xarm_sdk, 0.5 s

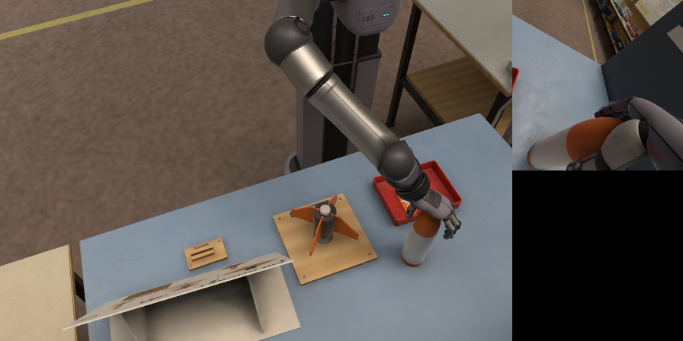R 590 -38 933, 0 0 -100, 60 80 0, 68, tips 13 0 105, 18 80 106, 3 82 105, -11 80 102. Base. Camera 994 -426 1780, -60 6 -80, 21 97 -8
arm.set_servo_cartesian([589.7, -38.3, 933.0, -180.0, -0.3, 142.9])
arm.set_gripper_position(713)
arm.move_thumb(12.5, 0.4, 105.1)
arm.move_index(17.6, 79.8, 105.8)
arm.move_middle(3.3, 81.5, 105.4)
arm.move_ring(-10.7, 80.4, 101.8)
base.move(0.0, 0.0, 0.0)

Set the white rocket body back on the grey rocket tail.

arm.set_servo_cartesian([589.8, -38.1, 930.9, -180.0, -0.2, 142.9])
arm.set_gripper_position(625)
arm.move_thumb(12.5, 3.7, 104.5)
arm.move_index(17.6, 75.7, 105.5)
arm.move_middle(3.3, 74.9, 105.1)
arm.move_ring(-10.7, 74.4, 101.8)
base.move(-0.1, -0.1, 0.0)
